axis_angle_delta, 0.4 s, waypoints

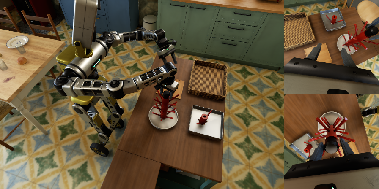R 552 34 277, 0 0 -100, -98 22 0, 54. L 513 255 320, 56 -27 -78, -44 -90 0, 64. Base. Camera 690 -628 1119, -26 56 -78, 92 39 -2

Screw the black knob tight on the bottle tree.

right position: 0.0 0.0 0.1; rotation: -0.01 0.01 1.00 51.5
left position: 0.1 -0.1 0.0
base: 0.0 0.0 0.0
